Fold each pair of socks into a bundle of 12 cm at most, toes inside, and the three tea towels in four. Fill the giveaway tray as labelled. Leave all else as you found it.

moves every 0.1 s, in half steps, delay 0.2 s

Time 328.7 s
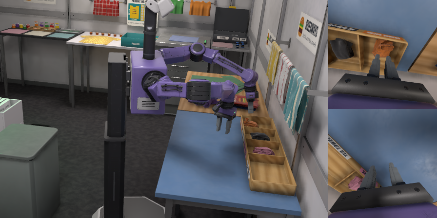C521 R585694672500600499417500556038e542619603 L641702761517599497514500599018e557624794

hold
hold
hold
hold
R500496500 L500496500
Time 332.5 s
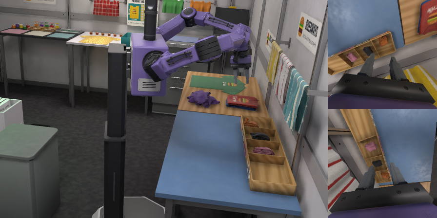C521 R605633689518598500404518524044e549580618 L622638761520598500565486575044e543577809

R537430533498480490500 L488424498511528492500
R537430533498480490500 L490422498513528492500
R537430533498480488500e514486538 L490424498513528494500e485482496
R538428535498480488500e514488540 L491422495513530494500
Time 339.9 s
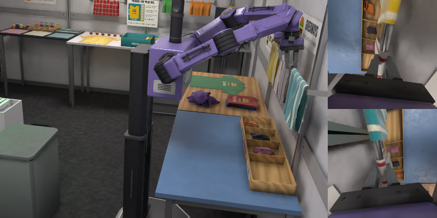C521 R650605660516599498402516514024e567574630 L656605707515599498598485486024e596569772

R500500500500500500497 L500500500500500500497
hold
R500500500501500502497
hold
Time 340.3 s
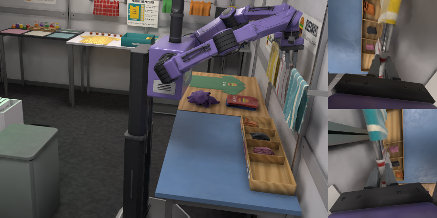C521 R650605661516599498402516514019e567574630 L656605707515599498598485486019e596569772

hold
R500500500500500500496
R500500500500500500509
hold
hold
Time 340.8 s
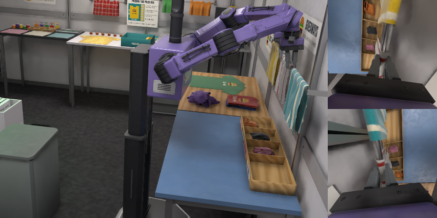C521 R650605661515599498402515514018e567574630 L656605707515599498598485486019e596569772

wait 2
L500498500
R500498500 L500496500
R500496500 L500494500
R498494501
L500494500
R500494500
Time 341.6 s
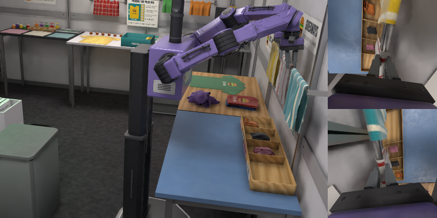C521 R649605661515599498402515514019e567574630 L656605707515599498598485486019e596569772

L498494501
R500494500
L500494500500500500497
R498494501 L500496500500500500496
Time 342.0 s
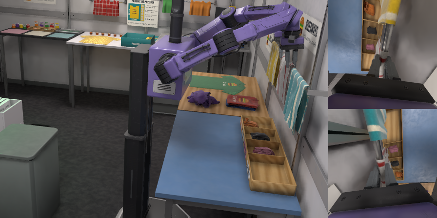C521 R649604661515599498402515514019e567574630 L656604707515599498598485486019e596569772

L500494500500500500509
R500494500 L498492501
L498492501
R500494500 L500494500
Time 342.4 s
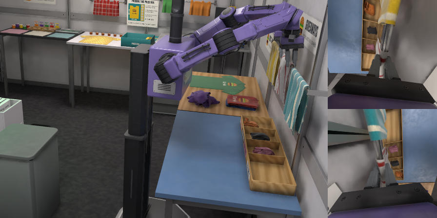C521 R649603661515599498402515514019e567574631 L656604707515599498598485486018e596569772

L500494500
R500494500
R500496500500500500509 L500496500500500500509
R500496500 L500496500
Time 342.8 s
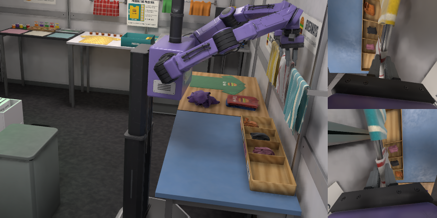C521 R649602661515599498402515514018e567573631 L656602708515599498598485486017e595568771

R500496500500500500497 L498496501500500500497e503504501
R498496501500500500496 L498496501500500500496e503504501
R500498500 L500498500e503502501
R500498500500500500497 L500498500500500500497e503498496
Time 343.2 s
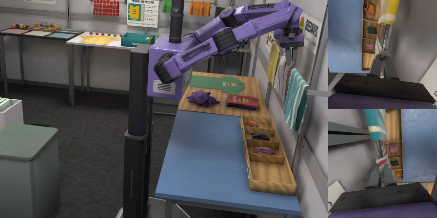C521 R649601661515599498402515514014e567573631 L655601708515599498598485486014e595568771

R500496500 L499496498
R500498500500500500497 L499498498500500500497
R500496500 L500496500
L501500502500500500497
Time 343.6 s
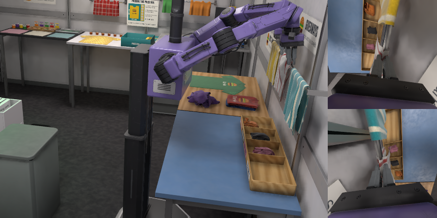C521 R649600661515599498402515514007e567573632 L655600707515599498598484487006e595568771

R500498500e501506497 L501498502
R498496501500500500497 L500498500
hold
L497498499
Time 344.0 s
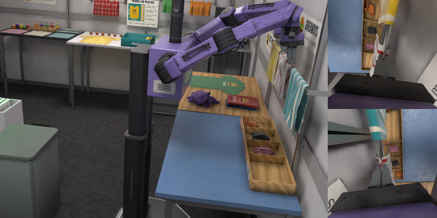C521 R649600661516599498402516514003e567573632 L655600708515599498598484487003e595568771

L498498501500500500509
L500498500
R500504500498500501509
hold
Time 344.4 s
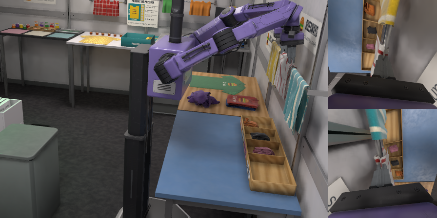C521 R649599661516599498402516514003e567573632 L655600708516599498598484486003e595568771

hold
hold
hold
hold
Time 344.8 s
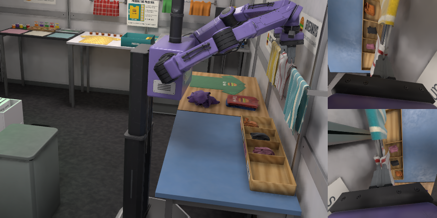C521 R649599661516599498402516514003e567573632 L655600708515599498598484486003e595568771

hold
hold
hold
hold
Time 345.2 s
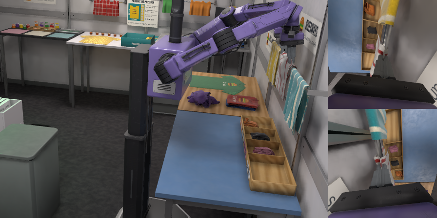C521 R649599661516599498402516514003e567573632 L655600708515599498598484486003e595568771

hold
hold
hold
hold
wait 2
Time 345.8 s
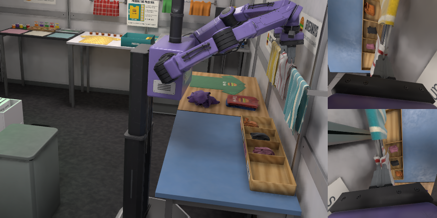C521 R649599661516599498402516514003e567573632 L655600708515599498598484487003e595568771

R497492499501500497504 L498488501501500497504
R495478498501500493500 L494476501501500493500
R487460500499500489500 L488458502501500488500
R478444501499500485500 L479446502499500485500
R470438502498500479500 L470438507497500481500
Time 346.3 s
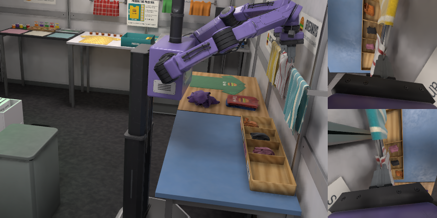C521 R649598661518598498403518513003e565571631 L655597708518598498597482486003e593566772

R463440504497500477500 L465440507497500477500
R459446504496500475500e452478455 L461444507496500475500e469472544
R454450504496500475500 L456450507497500472500e469476548
R453460505498500474500 L452458507495500473500
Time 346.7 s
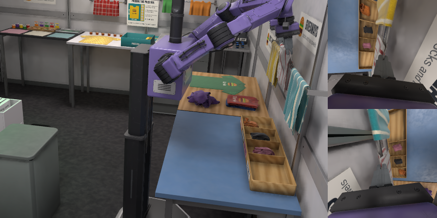C521 R643587661530595496406531513003e557566625 L650587709530595497594470487003e588560777

R446468506496500475500 L447468510496500475500
R440480507496500480500 L440478511498500479500
R435486510499500485500 L436488511499500485500
R433492510499500489500 L433494510499500489500
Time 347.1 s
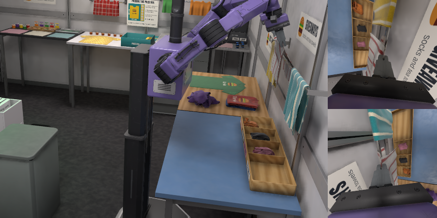C521 R634580662545589494412546512003e548564616 L641580710545589494588454488003e581557786

R435496510500500491500e456498469 L435496510498500492500
R435498510498500492500e457500471 L435496510500500491500e469492532
R435500510498500492500e458502472 L435498510500500491500e480498531
R435506510498500496500 L433506510500500496500e492504527
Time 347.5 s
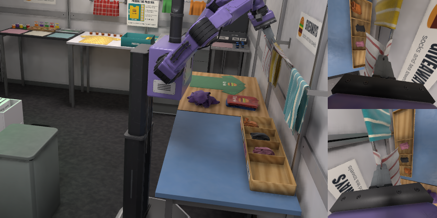C521 R623579663552585493416553512003e539563610 L629578712552585493584447488003e575554793

R435516510499500503500 L433516510501500502500e501510522
R439528509501500506500 L439528509501500506500e506512520
R446540508502500508500 L446540508502500508500e505510518
R455550506502500508500 L454550506502500508500e502508517
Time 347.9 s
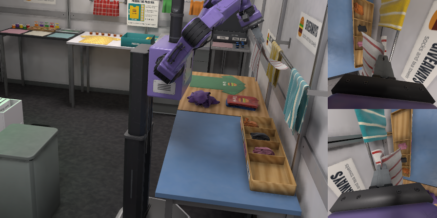C521 R611580665554584493417555512003e532563606 L617580713554584493583445488003e574555798

R463558504500500509500 L463558506502500508500
R475562504501500511500 L475562504501500511500
R486566503501500511500 L488566502501500511500
R495568503501500511500 L496570502501500511500
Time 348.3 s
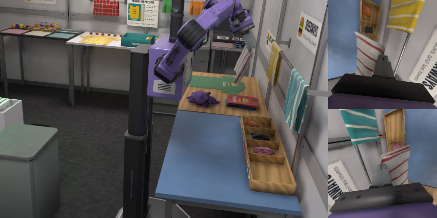C521 R603589666550586493415551512003e530565603 L609589714551586494585449488003e574557800

R500572500503500510500 L501572502502500508500e525518505
R502570499502500508500 L500570500502500508500e527520504
R500568500502498508500 L500568500500500509500
R500562500501498506500e517522489 L500562500500500509500
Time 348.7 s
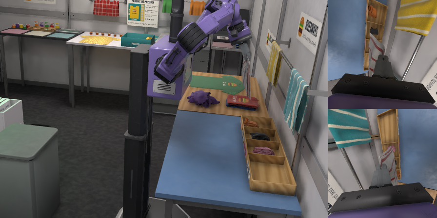C521 R602602666545589494412545513003e531568601 L608601715545589495588454488003e578560801

R500556500501500506500e518520491 L500556500501500506500
R501544502500500504500 L500544500500500504500
R500532500500500504500 L500532500
L500516500501500502500
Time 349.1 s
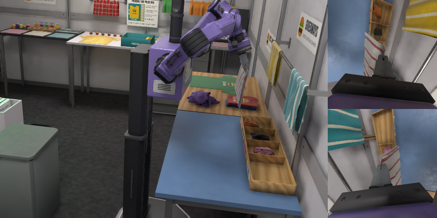C521 R602612666542591495410542512003e533571599 L608611715541591495590458488003e581562801

R498506501
hold
L498500501
hold
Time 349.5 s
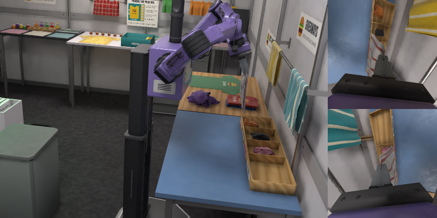C521 R602616666540592495409540512003e535572599 L609615715540591495591459487003e582563801

hold
hold
hold
hold
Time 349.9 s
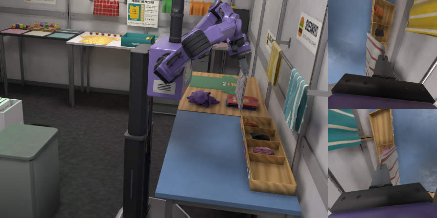C521 R602616666540592495409540512003e535572599 L608616715540591495590459487003e582563801

hold
hold
hold
hold
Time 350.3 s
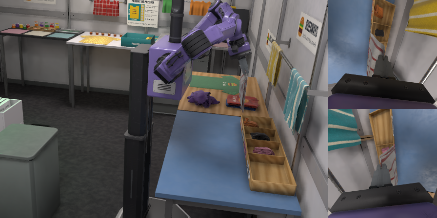C521 R602616666540592495409540512003e535572599 L608616715540591495590459487003e582563801

hold
hold
hold
hold
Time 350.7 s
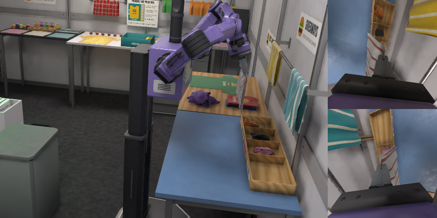C521 R602616666540592495409540512003e535572599 L608616715540591495590459487003e582563801

hold
hold
hold
hold
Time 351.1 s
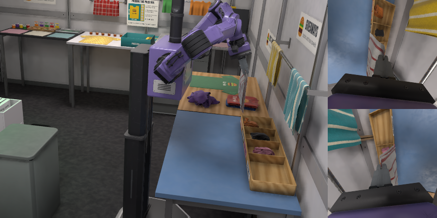C521 R602616666540592495409540512003e535572599 L608616715540591495590459487003e582563801

hold
hold
R502500499 L502500499 B499500500
R505500497 L505500497 B498500501
R508500498 L510500497 B496500501
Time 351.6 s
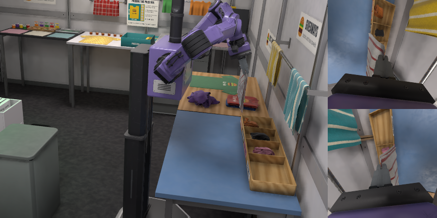C521 R602616666540592495409540512003e535572599 L608616715540591495590459487003e582563801

R512500496 L513500495 B494500501
R515500494500502500500 L517500493500502500500 B491500501
R520498490 L522498491 B489500501
R523498488 L525498487 B488500501
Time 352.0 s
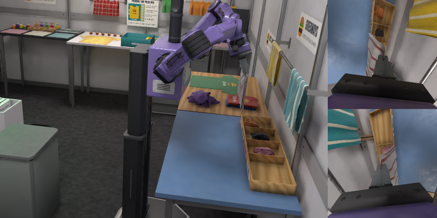C521 R602616667540592495409540512003e534572599 L609616715540591496591459488003e581563801

R524500485499502498500 L528498485497502499500 B487500501
R530500485 L532500484e519512488 B486500502
R531500486 L536500486500502500500 B485500502
R534498487500502500500 L536500487500502500500 B484500502
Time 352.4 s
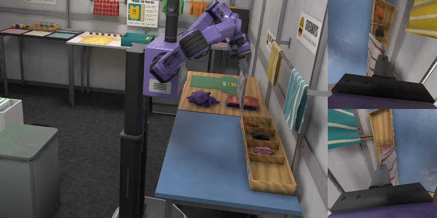C521 R602616667540592495409540512003e531573602 L608615715540591495591459488003e576564801

R533500486 L536500487500502500500 B483500502
R532500484500502500500 L535500485 B483500502
R532500484e516510501 L535500485500502500500 B484500502
R532498484500502500500e516510501 L536500483 B485500502
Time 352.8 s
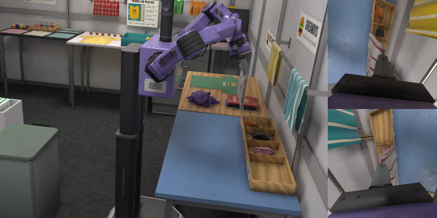C521 R602616667540592495409540512003e529573604 L608616716540592495591460488003e573566801

R532500484 L537500484499502498500 B486500502
R529500486499502498500 L533500486 B486500502
R525500488499502498500 L528498489499502498500 B487500503
R521500492 L524498491500502500500 B489500503
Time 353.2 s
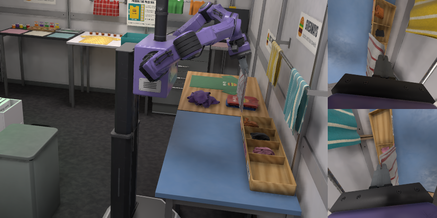C521 R602616667540592495409540512003e526575606 L608616715540591495591460488003e567567800

R518500491500502500500 L520500491e513510490 B491500502
R516500492 L518502491500502500500 B493500502
R514500491 L514500493 B495500502
R509500496 L509500496
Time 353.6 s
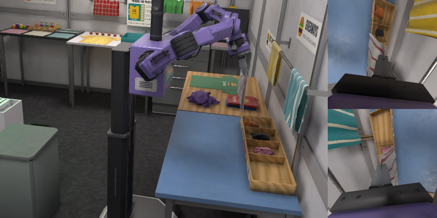C521 R601616667540591495409541512003e524576608 L608615715540591495591459488003e564568799

hold
R500500500
hold
L500500500
